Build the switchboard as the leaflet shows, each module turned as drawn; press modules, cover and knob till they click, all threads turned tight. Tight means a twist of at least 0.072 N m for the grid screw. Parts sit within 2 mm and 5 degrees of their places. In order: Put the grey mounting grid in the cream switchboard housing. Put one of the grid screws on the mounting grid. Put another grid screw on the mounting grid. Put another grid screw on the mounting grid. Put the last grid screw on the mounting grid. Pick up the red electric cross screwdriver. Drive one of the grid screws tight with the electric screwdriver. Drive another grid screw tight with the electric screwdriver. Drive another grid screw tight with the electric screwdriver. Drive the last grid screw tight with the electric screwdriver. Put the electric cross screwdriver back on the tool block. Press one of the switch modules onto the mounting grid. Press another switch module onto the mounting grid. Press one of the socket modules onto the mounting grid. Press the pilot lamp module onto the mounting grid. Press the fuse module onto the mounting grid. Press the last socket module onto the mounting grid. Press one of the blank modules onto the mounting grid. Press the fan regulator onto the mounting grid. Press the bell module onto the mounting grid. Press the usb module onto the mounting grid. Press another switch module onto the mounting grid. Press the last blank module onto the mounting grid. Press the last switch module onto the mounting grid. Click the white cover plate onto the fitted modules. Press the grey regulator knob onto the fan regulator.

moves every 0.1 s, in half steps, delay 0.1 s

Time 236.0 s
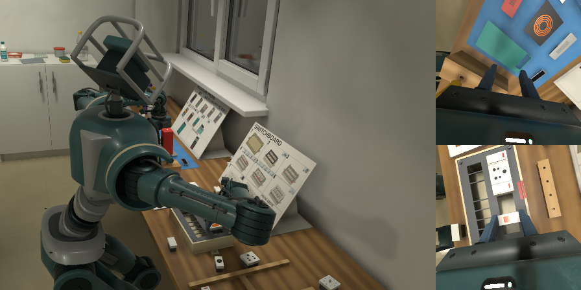C522 R514689535478585548591500542044e530621437 L449676660500600500565500576048e375627647

hold
hold
R498508501
R500500500
R499496498
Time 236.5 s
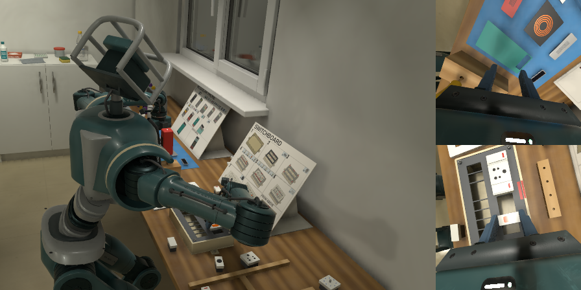C522 R514689535478585549591499542044e530621436 L448676660500600500565500576048e375627647

hold
hold
R500496500498500501510
R500496500498500501504
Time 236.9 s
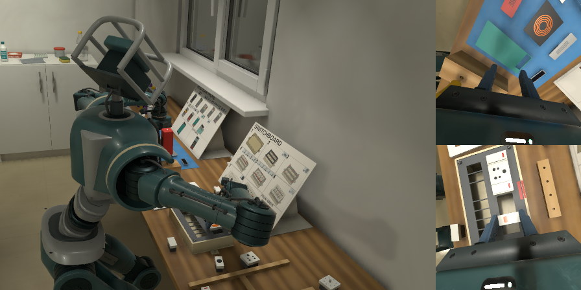C522 R514689535478585548591500542049e530621437 L449676660500600500565500576048e375628647

hold
hold
R500494500
R500480500
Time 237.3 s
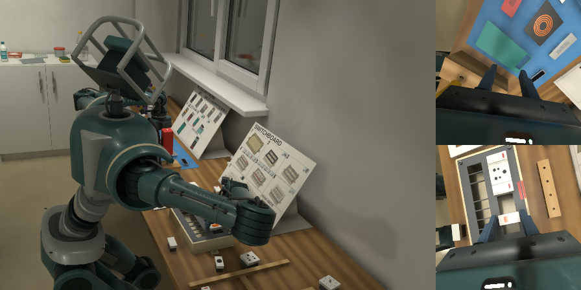C522 R514689535478585548591500541048e530621437 L449676660500600500565500576048e375627647

R502476485498488492503
R505484457492464479500
R507492438490444471503e483478475
R509502425486432469500
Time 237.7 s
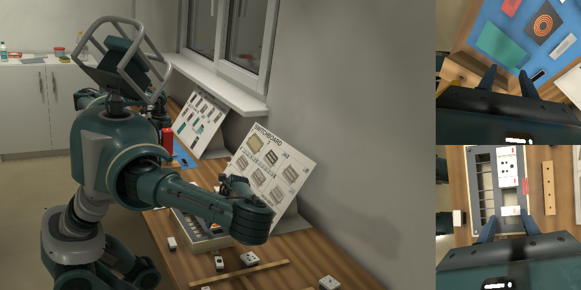C522 R514685529479589541581492558054e528619434 L449676660500600500565500576048e375627647

R509508418482424471504
R508510416482420474500
R509510418482418478503
R511510417481418484500
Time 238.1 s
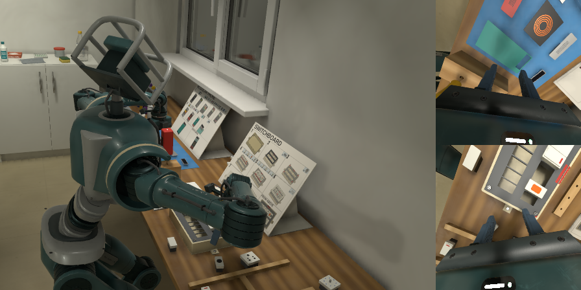C522 R516686511483597518534488593061e524616428 L449676660500600500565500576048e375628647

R508510428482430490500e488494488
R505508446485448495500
R504504467491468496500
hold
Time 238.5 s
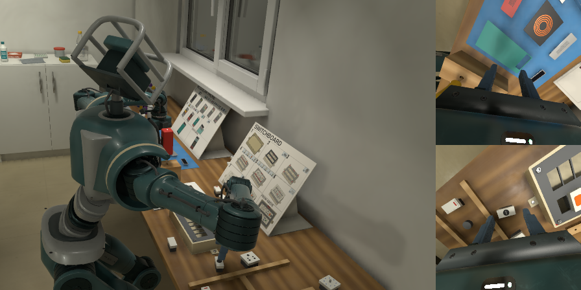C522 R518688497486599500487499599061e521616425 L449676660500600500565500576048e375627647

R501500497
R500500500498500501500
hold
hold
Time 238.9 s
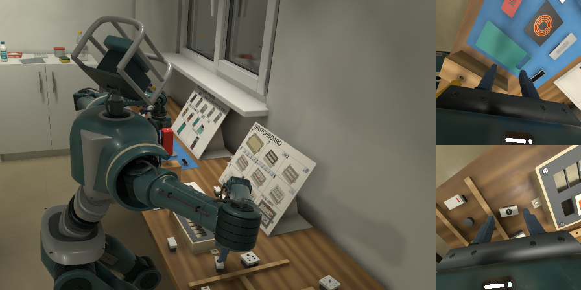C522 R518688497486599498484500599061e521616424 L449676660500600500565500576048e375627647

R500522500
R498542501500502500495
R498542501
R500532500
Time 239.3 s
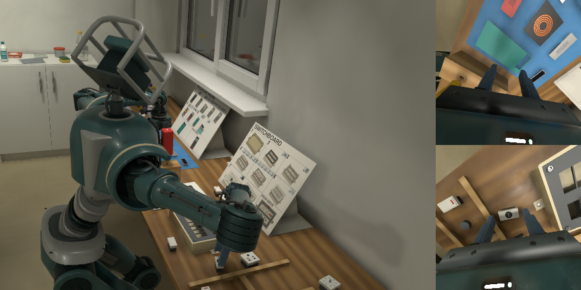C522 R518695497486599498485500599056e522618426 L449676660500600500565500576048e375627647

R502518499
R500506500
hold
R500498500501500497477
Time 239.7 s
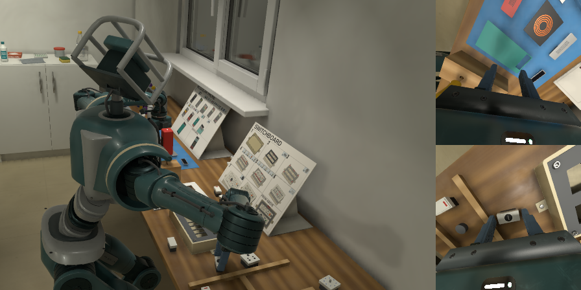C522 R518697497486599498485500599056e523619426 L449676660500600500565500576048e375627647

hold
R500500500500500500500
hold
hold
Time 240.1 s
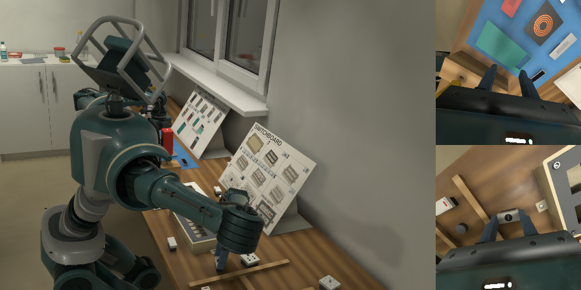C522 R518697497487599498485500599044e522619426 L449676660500600500565500576048e375627647

hold
R500486500
R499472503500504500500
R499456514499516498500
R499446529499532498500
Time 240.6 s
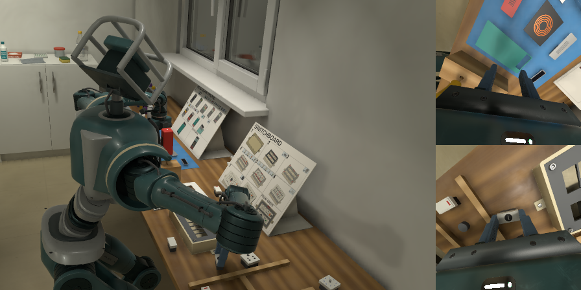C522 R518694497487599498486500599044e522618426 L449676660500600500565500576048e375627647

R498454548499554498500e522474529
R499466564500572496500e532472546
R497476576501584497500e538478559
R496484582502592499500e538482563
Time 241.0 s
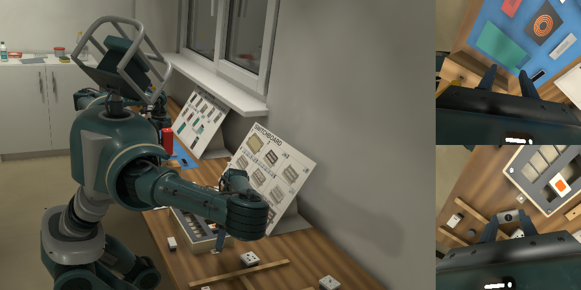C522 R518684507489599502525501597044e527613432 L449676660500600500565500576048e375628647

R497488581503594501500e534486568
R499492575504588502500e527486561
R496500556504566502500e519492547
R498506536503542501500
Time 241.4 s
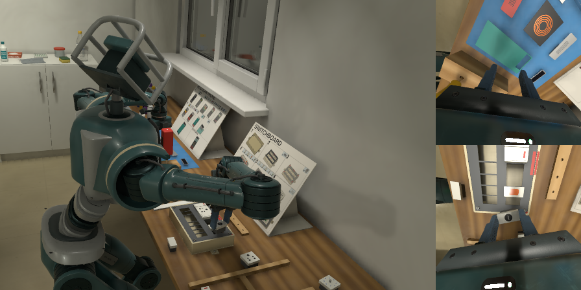C522 R517681524493599510581500559044e534609447 L449676660500600500565500576048e375628647

R500506516501520502500
hold
hold
hold
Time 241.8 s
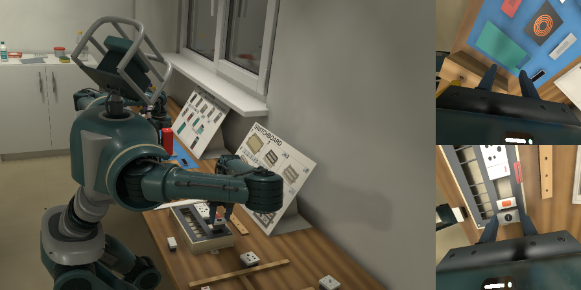C522 R517682529494599512591500542044e536609451 L449676660500600500565500576048e375628647

R499514498501500497500
R497528499
R497530499
R500526500
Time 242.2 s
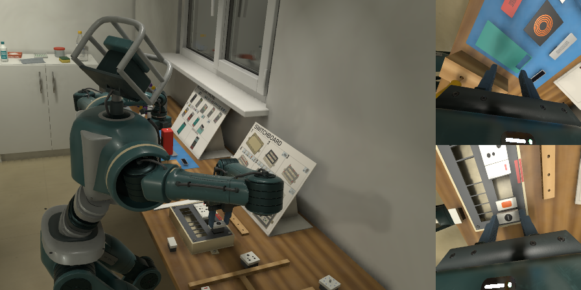C522 R516686529495599513591499542044e537611452 L449676660500600500565500576048e375628647

R500514500
hold
hold
R500514500
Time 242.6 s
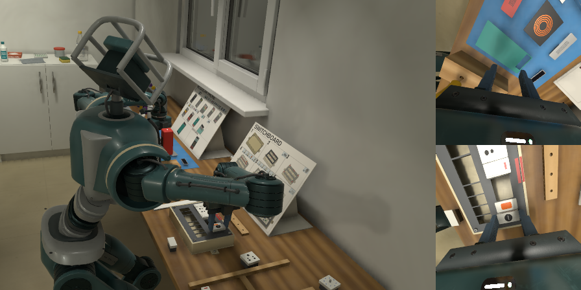C522 R516688529495599513591499542044e537612452 L449676660500600500565500576048e375628647

R500524500
R500526500
R500528500
R500524500
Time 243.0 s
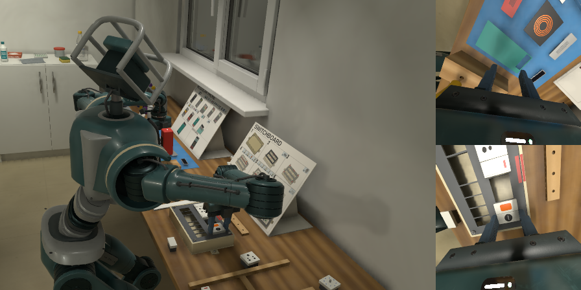C522 R516691529495599513591499542044e537614452 L449676660500600500565500576048e375628647

hold
hold
R499510498
R499498498
R499496498
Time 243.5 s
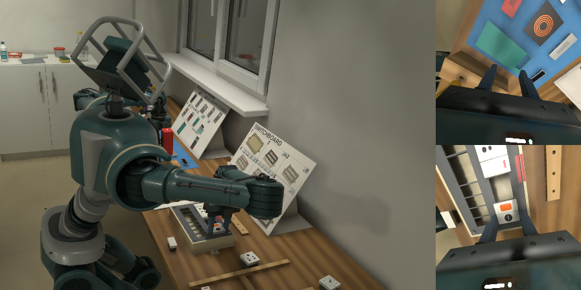C522 R516691529495599513591499542044e537614452 L449676660500600500565500576048e375628647

hold
hold
hold
R499496498500500500510
R499496498500500500504
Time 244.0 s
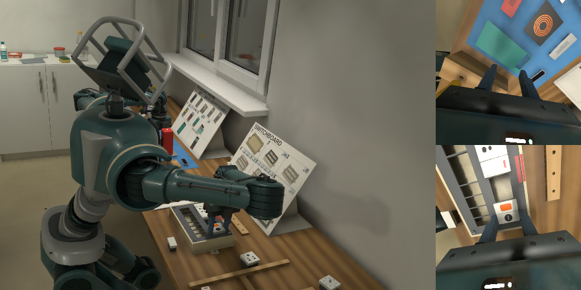C522 R516691529495599513591499542044e537614452 L449676660500600500565500576048e375628647

hold
hold
R500498500
R500486500
R503476498500496500500
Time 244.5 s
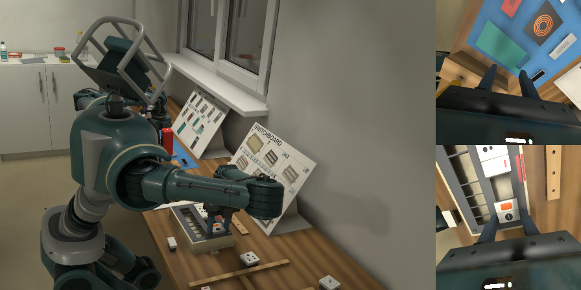C522 R516690529495599513591499542048e537614452 L449676660500600500565500576048e375628647

R515478486498472497503
R530486473498446492505e489486469
R538494463499430491500e484490465
R544500457497420490503
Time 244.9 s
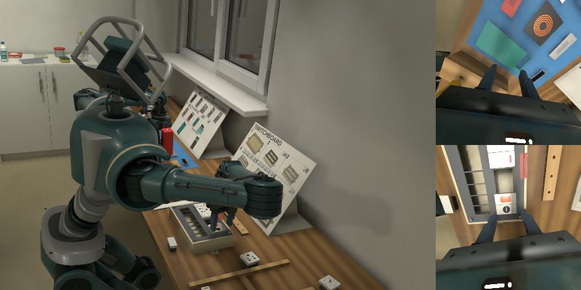C522 R520685526495599511580497560053e535611448 L449676660500600500565500576048e375628647

R545506454497414490500
R546508456497414490500
R546508456496414493500
R546506456496414493505e484498473
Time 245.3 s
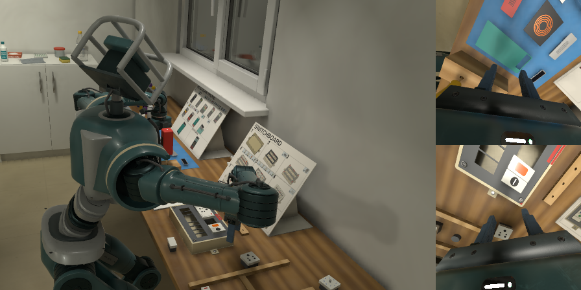C522 R530686516497600507528494596056e531612440 L449676660500600500565500576048e375627647

R543508455494416494500
R541506459495420496500
R533506469496438498500
R521504480496458498500
